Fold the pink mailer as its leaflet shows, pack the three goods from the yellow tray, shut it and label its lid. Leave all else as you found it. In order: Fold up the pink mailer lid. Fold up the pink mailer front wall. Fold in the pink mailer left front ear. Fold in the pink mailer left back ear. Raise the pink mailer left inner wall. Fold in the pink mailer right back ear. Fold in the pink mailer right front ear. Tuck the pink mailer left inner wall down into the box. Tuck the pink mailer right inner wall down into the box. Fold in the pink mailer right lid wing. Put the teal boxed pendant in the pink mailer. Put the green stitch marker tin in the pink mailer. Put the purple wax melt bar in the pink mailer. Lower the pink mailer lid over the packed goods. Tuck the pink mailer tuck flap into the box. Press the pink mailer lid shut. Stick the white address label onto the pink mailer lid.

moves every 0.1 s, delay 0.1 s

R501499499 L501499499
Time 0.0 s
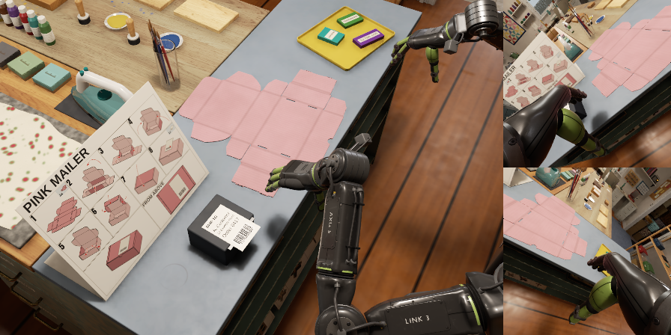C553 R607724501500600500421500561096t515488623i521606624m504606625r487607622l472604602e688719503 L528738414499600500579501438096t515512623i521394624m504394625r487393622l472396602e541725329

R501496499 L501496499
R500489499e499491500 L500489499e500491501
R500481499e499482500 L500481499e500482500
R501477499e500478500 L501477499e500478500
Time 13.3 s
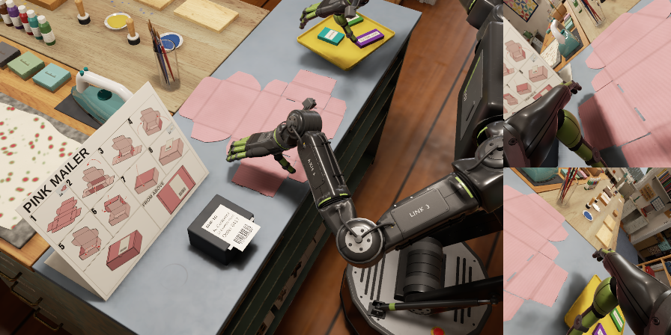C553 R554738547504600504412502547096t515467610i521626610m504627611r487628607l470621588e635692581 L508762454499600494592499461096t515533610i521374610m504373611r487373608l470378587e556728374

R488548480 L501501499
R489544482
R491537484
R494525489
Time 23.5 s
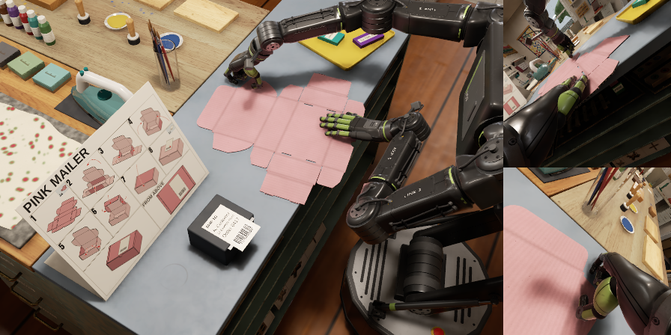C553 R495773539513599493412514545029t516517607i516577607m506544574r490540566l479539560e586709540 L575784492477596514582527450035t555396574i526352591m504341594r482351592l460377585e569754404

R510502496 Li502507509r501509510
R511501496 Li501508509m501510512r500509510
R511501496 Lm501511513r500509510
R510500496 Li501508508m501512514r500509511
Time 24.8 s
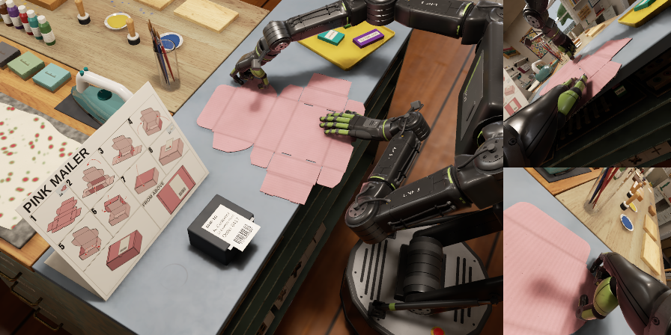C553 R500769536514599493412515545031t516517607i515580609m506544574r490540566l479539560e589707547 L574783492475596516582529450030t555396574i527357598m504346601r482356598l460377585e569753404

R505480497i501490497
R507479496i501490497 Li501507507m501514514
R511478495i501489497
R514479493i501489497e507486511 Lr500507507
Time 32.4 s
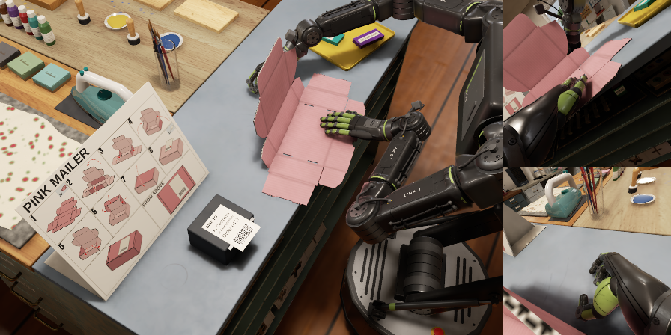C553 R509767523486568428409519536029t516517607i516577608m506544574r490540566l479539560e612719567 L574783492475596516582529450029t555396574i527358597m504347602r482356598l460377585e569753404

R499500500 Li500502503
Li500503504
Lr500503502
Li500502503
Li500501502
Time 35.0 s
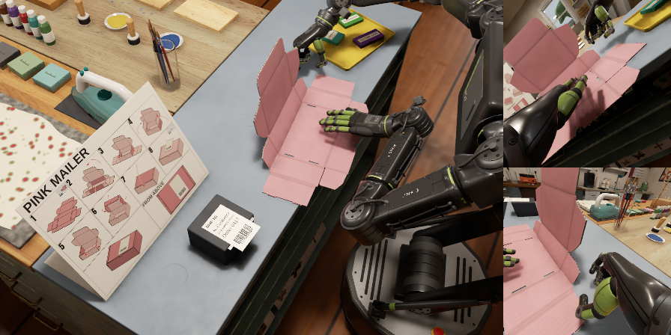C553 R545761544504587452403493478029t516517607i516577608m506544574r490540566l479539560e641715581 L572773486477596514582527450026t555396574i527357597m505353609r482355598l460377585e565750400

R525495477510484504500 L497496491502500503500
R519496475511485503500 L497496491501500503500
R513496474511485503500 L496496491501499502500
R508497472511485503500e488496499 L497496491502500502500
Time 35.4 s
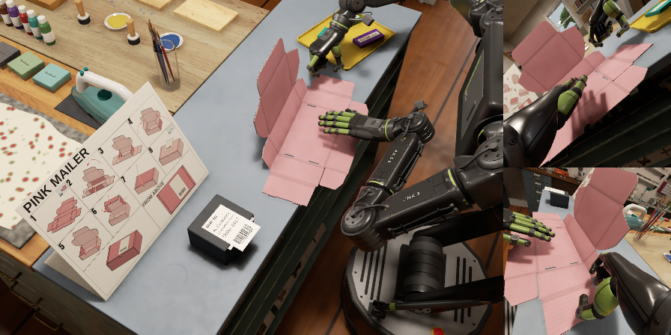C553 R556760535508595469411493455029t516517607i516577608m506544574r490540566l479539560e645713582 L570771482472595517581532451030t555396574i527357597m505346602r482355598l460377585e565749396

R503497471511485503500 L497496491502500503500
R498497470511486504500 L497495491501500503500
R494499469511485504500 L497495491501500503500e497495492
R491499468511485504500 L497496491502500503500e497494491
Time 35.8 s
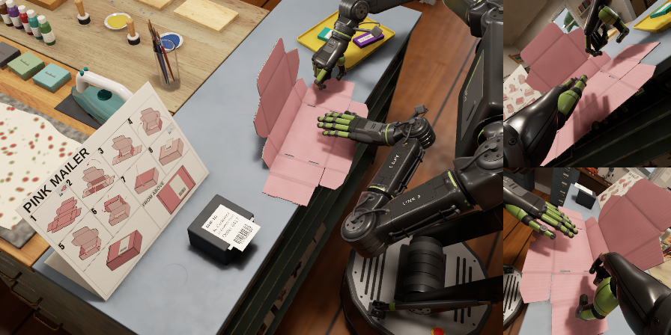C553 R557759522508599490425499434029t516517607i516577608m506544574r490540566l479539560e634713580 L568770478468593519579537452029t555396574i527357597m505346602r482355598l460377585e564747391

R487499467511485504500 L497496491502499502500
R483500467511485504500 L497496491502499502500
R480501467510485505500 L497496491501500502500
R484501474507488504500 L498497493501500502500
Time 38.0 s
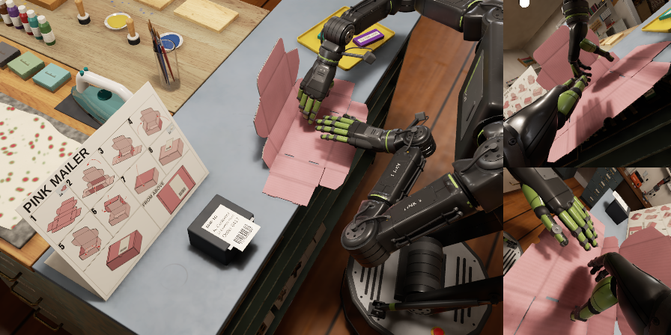C553 R547760504499599513449511415096t515489623i519603625m504601626r488592623l473586609e613714570 L566768474464591522578542454029t555396574i527357597m505346602r482355598l460377585e564746386

Rm500504500l500509496
Rt500499500r500506499l500505497 Lt504502501i499501501m500501501
Rl500504498 Lt519519512i496509510m499521516r500507507l500501501
Lt522547530i492518516m499573521r502550523l501517512
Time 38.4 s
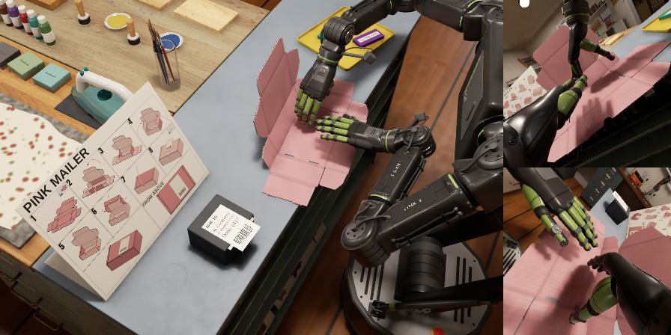C553 R547760504499599513449511415096t515488623i521606624m504606625r487606622l472600604e613714570 L566768474464591522578542454030t556396574i527357598m505347602r482355598l460377585e564746386

Lt500576544i490527520m501602487r506592504l510559515
Lt456590540i492527516m502583456r507592464l518579486
Lt445572522i496520511m503538453r505554451l515561463
Lt455543504r502515466l512525464
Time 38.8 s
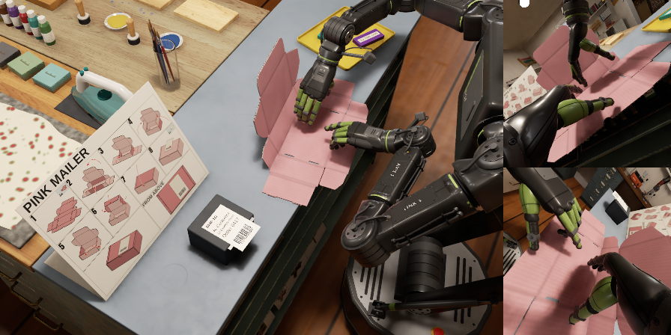C553 R547760504499599513449511415096t515488623i521606624m504607625r488607622l472604602e613714570 L566768474464591522578542454037t563468619i517383619m505449599r488445604l467436600e564746386

Lt480521497m500501493l506503483
Lt490508498r500500494l502500494
Lt495503499m500500499r500500495l501500496
Lr500499497
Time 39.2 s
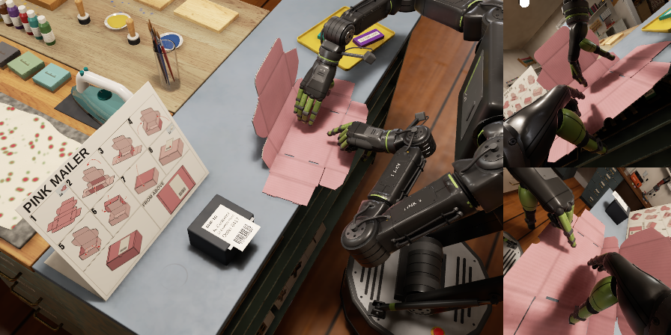C553 R547760504499599513449511415096t515488623i521606624m504607625r488607622l472604602e613714570 L566768474464591522578542454072t517513623i515394624m506456575r490460568l479461562e564746386

Lr500500499
Ll500500499
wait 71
R501501498t500501500i500497501r500497500l500499501 L502500499t500499500i500505501
R502504497t500507502i500492502m500498500r500494500l500496502 Lt500493502i500512503m500500499r500500499l500500499
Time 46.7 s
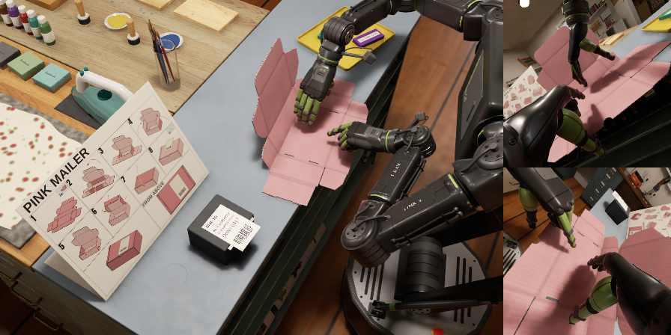C553 R547760504499599513449511415096t515488623i521605624m504607625r488606622l472604603e613714570 L566768474464591522578542454071t515512623i515396624m506456575r490460566l479461560e564746386

R503505496500501500500t500504501i500495501m500495500r500496500l500497502 L503500499500501500500t500496501i500507501l501500500
R502505496t500507501i500495500r500495500 L503501499t500492502i500507501l501500500
R502505497m500495500r500496500 L503501499t500483503i500514502m500500498r500499498l500500498
R502505497t500505500i500495500m500495500r500495500l500498501 L502501499t500490500i500504500m500500501r500500501l500500501
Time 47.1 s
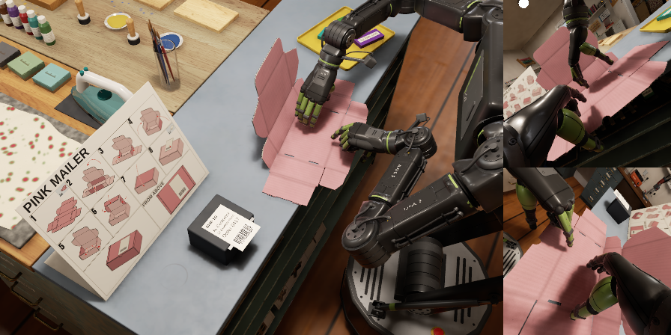C553 R548763502499599513448511415091t515495625i521598625m504602625r488600622l472601604e613715569 L567768474464591522577542453059t515505625i515405626m506456574r490460566l479461559e564746385

R502505497500501500500t500504500m500495500r500496500l500497501 L503500499t500494498m500500501r500500501l500500501
R502506497m500495500r500497500l500497501 L503500499t500499495i500499495
R503509498t500505500i500497500m500499500l500497502 L503500499t500498495
R504512500t500510501i500495501m500498500 L503501499500501500500t499496493i499505493
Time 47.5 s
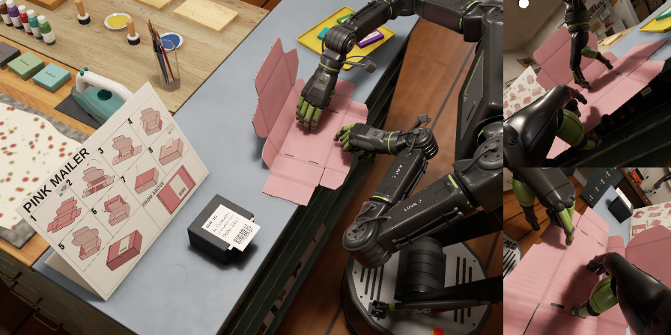C553 R548766502500599513447511416081t515499625i521594625m504596625r488595622l472597606e613717569 L568769474464591522577542453046t516495623i516411624m506456574r490460566l479461560e564747385

R504513502t500499500i500501500l501496502 Lt499497494i499504493
R505516503l500499500 L502500499t500495491i501510486
R504517503m500499500 L502501499t500495491i500504492
Ri501502500 L501502499t501495492i501503493
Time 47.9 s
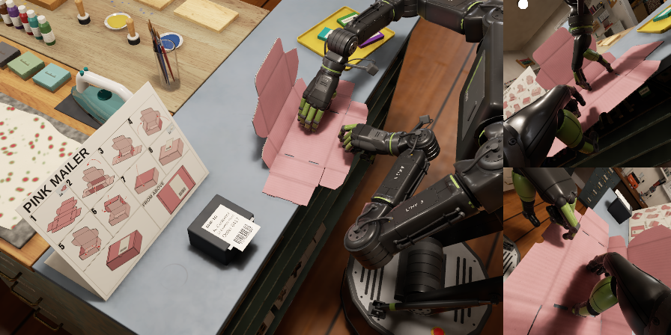C553 R549768502496599510447506415080t515500625i520593625m504595625r488595622l472595607e616719570 L569769473464591522577542452034t515488612i516422610m506456574r490460566l479461560e565747385

Rl500501500 L499504499t500498498i499500500
Ri502502500 L498506499t500493500i501507499m500500498r500500498l500500498
Rm500498500 L498506500t500497499i500502499m500500499r500500499l500500499
L499506500t501492497i501506497m500500498r500500498l500500498
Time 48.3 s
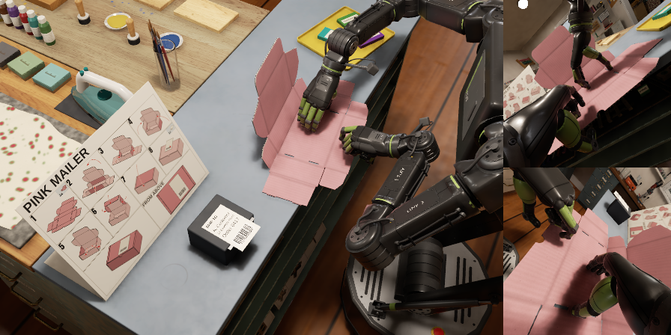C553 R549768502496600508447505415080t515499625i520593625m504595625r488595622l472596607e616719570 L569772473464591522577542452026t515482609i516425609m506456573r490460565l479461559e566748384

L499507500t501501497i500498498m500500501r500500501l500500501
L497506500i500498500
Ri502503501 L492503502e496495499
L488501504
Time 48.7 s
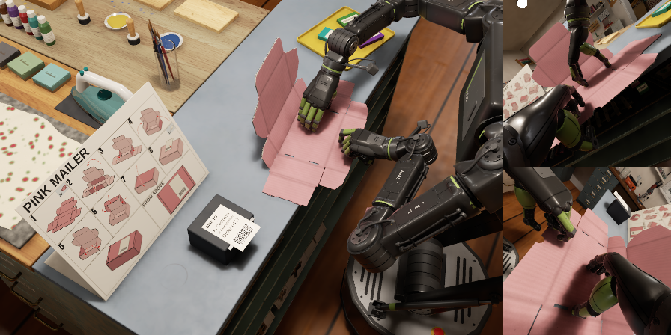C553 R549768502496600508447505415080t515499625i520594625m504594625r488595622l472596607e616719570 L568774474464591522577542452028t516483606i516423608m506456574r490460566l478461559e566747384

Ri503503501 L485500505
R503515501 L486499504500500499500
Rm500501500 L490495501500501495500
Ri502503499 L495492499499501491500
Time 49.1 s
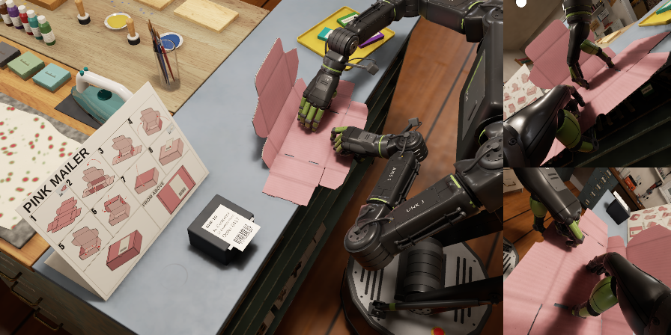C553 R549768502496600508447505415080t515499625i521594626m504594625r488595622l472596607e616719570 L563774476465591522577541452028t516483607i516423608m506456574r490460566l478461560e564746384

L497492498499500490500t499500500
L497492498499500490500
L497492498499501490500
Ri502502500 L496492498499501490500
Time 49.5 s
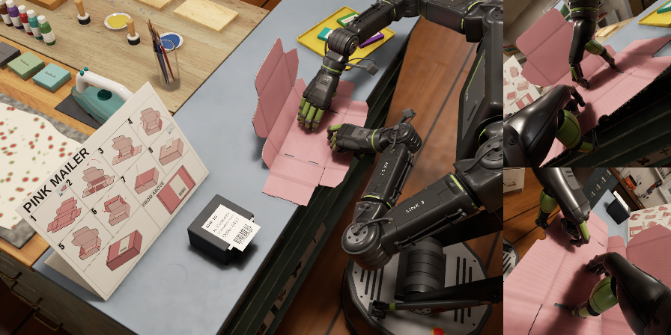C553 R549768502496600508447505415080t515499625i521595625m504594625r488595622l472596607e616719570 L563771475479596520582528450029t517484607i516423608m506456574r490460566l478461560e562743382

L493489497500500487500e492486495
Re494499497 L490485497501500485500e491482491
L486483498504500486500t498498498
L483483499506499487500
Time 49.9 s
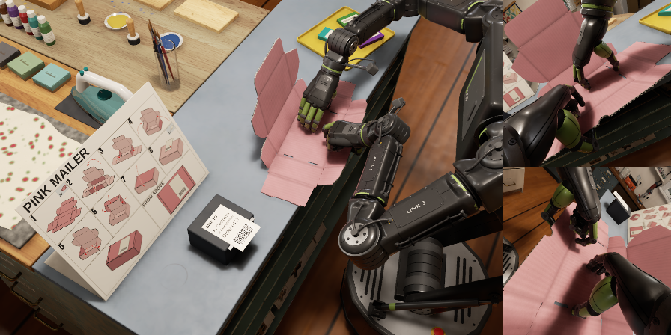C553 R549768502496600508447505415081t515499625i521596625m504595625r488595622l472596607e616718570 L561767475498598521586513450030t517484608i516423608m506456574r490460566l478461560e560738380

Ri502500501m500499501 L481486500507499488500
L478489501507499489500t498498498
Ri502499501m500498501 L476493502506498491500t498498498
L476496503505497494500
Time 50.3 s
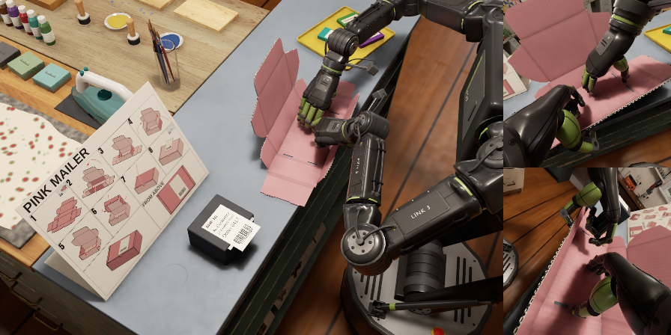C553 R549768502496600508447505416081t515499625i521596625m504595625r488595622l472596607e616718570 L554763476514594530588502452029t516484607i516423608m506456574r490460566l478461560e559734374

L478500504t498498498
Ri502499501 L480504504501498499500
L482506504
Ri503498500 L484508503500498500500
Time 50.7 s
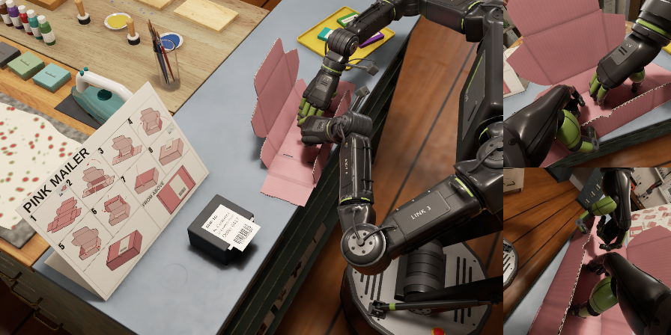C553 R549768502496600508447505416081t515499625i521595626m504595626r488595622l472596607e616718570 L546763479517593534589500455028t516483606i516423608m506456574r490460566l478461560e559733374

Rm501498500 L487509502
L490508501t498499499
L492507501
Ri502498501
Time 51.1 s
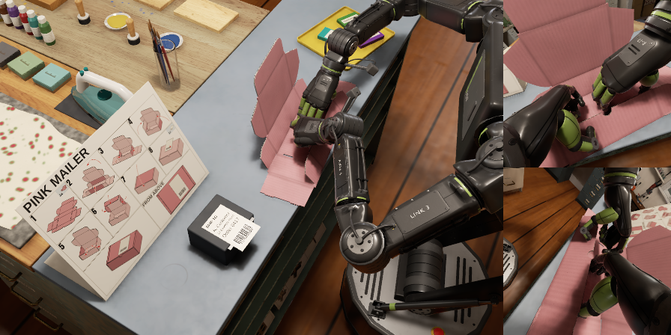C553 R548768502496600509447505416080t514500625i522595625m505594625r488595622l472596607e616718570 L542765480517592534590500456028t516482606i516423608m506456574r490460566l478461560e559734375

L502499497t497499499
Ri501497501m500498500 L509494494499501500500
L517492492t498500499e500495493
Rm499498500 L522493491499502501500e501496492
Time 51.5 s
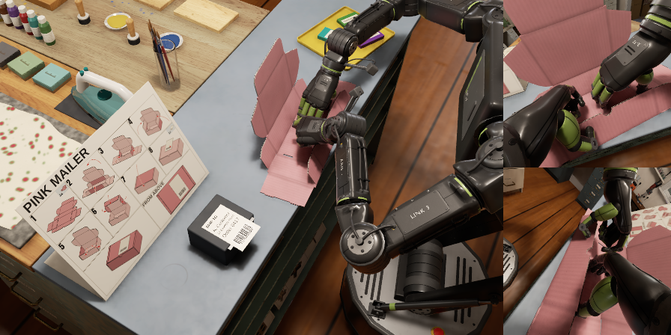C553 R548768502496600508447505416080t515499625i521595625m505594625r488595622l472596607e616718570 L545763479517593534589500455027t515482606i516423608m506456574r490460566l478461560e559733375

L524498492497503504500e501500497
L524502494495503507500t500501500e500503503
Ri502497501m500501501 L520504497495502508500t501502500
L515505499495501507500
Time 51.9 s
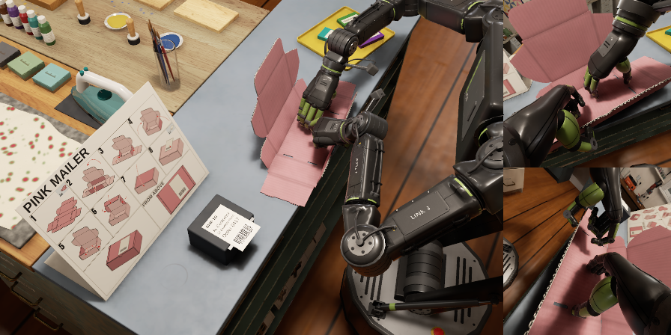C553 R549768501496600508447505416080t515499625i521595625m504593625r488595622l472596607e616718570 L555763475509595528587506452027t514482606i516423608m506456574r490460566l478461560e559734374

L509504499496501505500t502501500
Rm500501500 L504502499
Ri502496501m500502500 L502501499
L501501500
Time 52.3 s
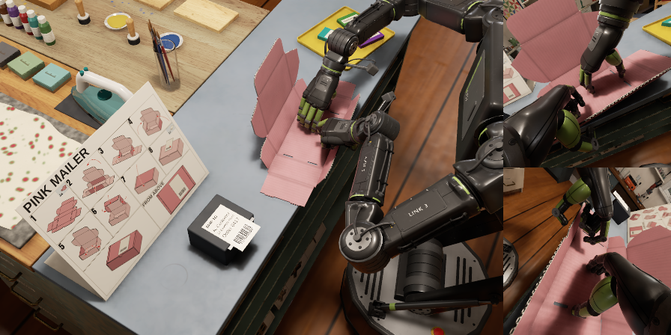C553 R549768502496600508447505416080t515499625i521595625m504593625r488595622l472596607e616718570 L558764475505597525587508451028t516483606i516423608m506456574r490460566l478461560e559735376

hold
hold
Rm500502500
Ri502495501m500503500
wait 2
L492502483498501500500
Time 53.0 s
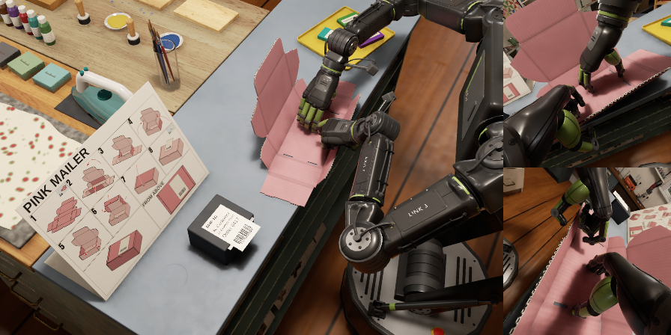C553 R549768501496600508447505416081t515499625i521595625m504595625r488595622l472596607e616718570 L558765475505597525587508451028t516483606i516423608m506456574r490460566l478461560e559735376

L485504467497502499500
L482505460498502497500
Ri501494502 L481505460498502497500e514478457
L481505460497502498500
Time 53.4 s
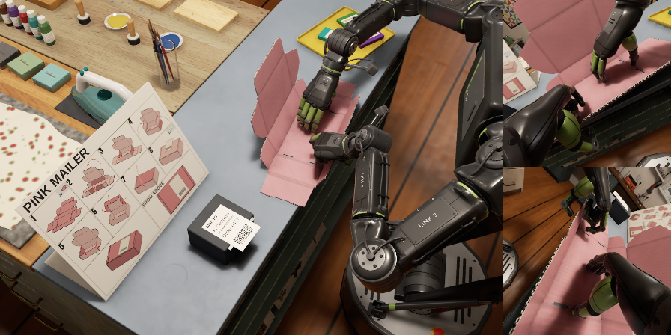C553 R548768501496600508447505416081t515499625i521595625m504595625r488595622l472596607e616718570 L552767462508597521586504448028t516483606i516423608m506456574r490460566l478461560e563731364

L481504465497503498500
Ri502495501m500499500 L475498484499505498500
Ri502495500 L469491505500508499500
L472490521500510500500
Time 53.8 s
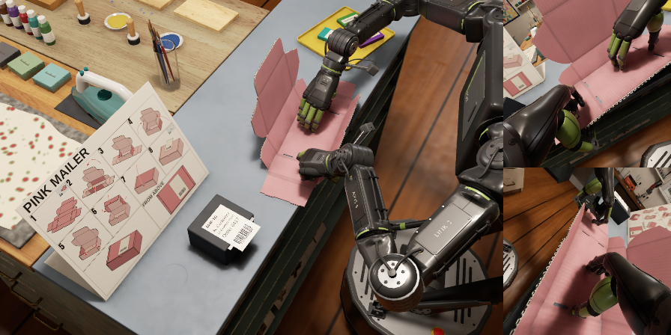C553 R549768501496600508447505416080t515499625i520594626m504595625r488595622l472596607e616718570 L540766452512598517581500441028t516483607i516423608m506456574r490460566l478461560e566721352

Ri502496500m500499500 L479493529500512500500
L488496533500512500500
Ri502496501 L496499533500510501500
L504500529500503501500
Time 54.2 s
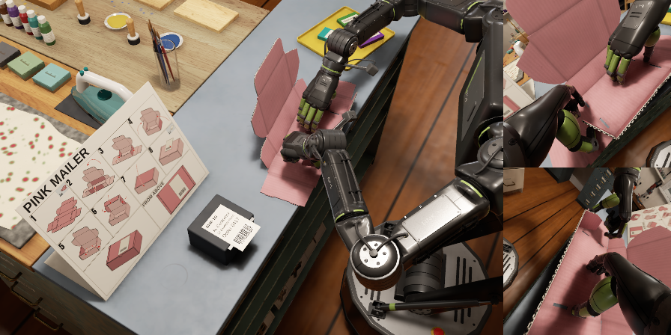C553 R548768501496600508447505415080t515499625i521594625m504595625r488595622l472596607e616718570 L535764465515598514570500428028t516483607i516423608m506456574r490460566l478461560e558722364

Rm500499500 L509500522500498500500e492503519
L503500504500499500500
L494499485500502500500
L494499472500498500500t500501500
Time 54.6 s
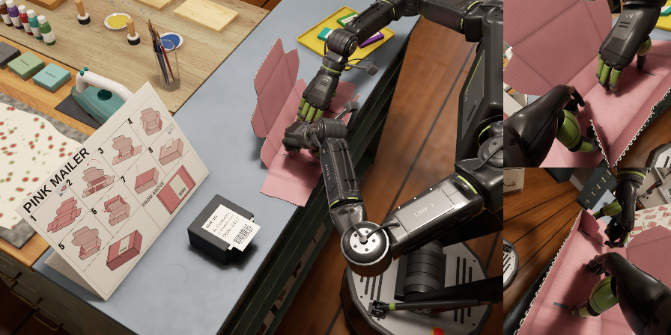C553 R548768501496600508447505415081t515499625i521595625m504595625r488595622l472596607e616718570 L536765467515598514569500428028t516483606i516423608m506456574r490460566l478461560e557722366

L499499469501493500500
L504501473500491500500
L506502480500492500500
L505501489
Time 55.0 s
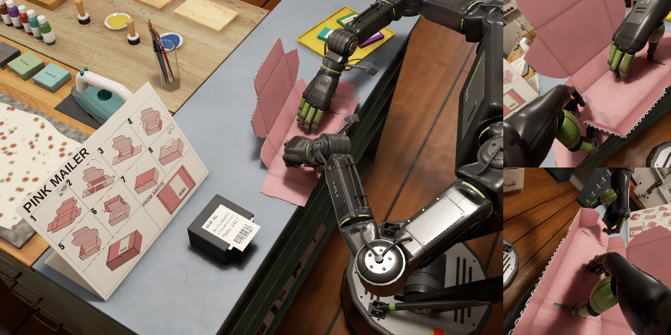C553 R548768501496600508447505416080t515499625i521594625m504594625r488595622l472596607e616718570 L536765456513598517577501436029t516483607i516423608m506456574r490460566l478461560e563721356

hold
hold
hold
hold
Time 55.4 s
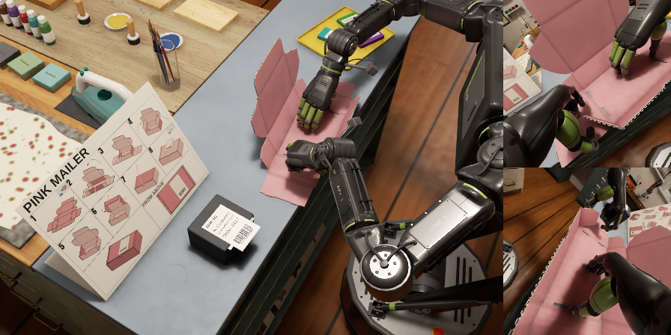C553 R548768501496600508447505416080t515499625i521594625m504594625r488595622l472596607e616718570 L537765455513598517578500437029t516483607i516423608m506456574r490460566l478461560e564721355

hold
L499500501
hold
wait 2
Ri502495502 L489495497501502500500t499506508i499490512
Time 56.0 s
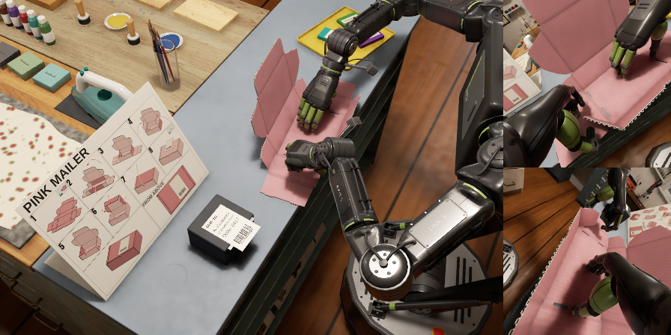C553 R548768501496600508447505416080t515499625i521594625m504594625r488595622l472596607e616718570 L537765455513598517577500437029t516483607i516423608m506456574r490460566l478461560e564721355

L477491493503504499500t500512515i499482517
L472489491504505499500t497517516i499484514
L473489490505506499500t500513510
L473488491505507499500i500498501
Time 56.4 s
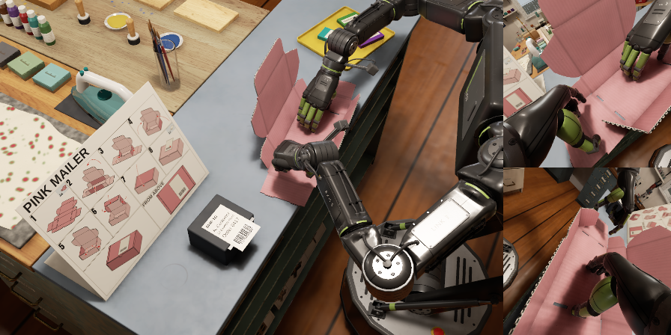C553 R548768501496600508447505416080t515499625i521594626m504594625r488595622l472596607e616718570 L527762452515597520573502432053t515498623i515405625m506456574r490460566l478461560e564719354

Ri502496500 L473488493504507498500
L472491496503508498500t500501500
L472495499502508498500
L472502503500508497500
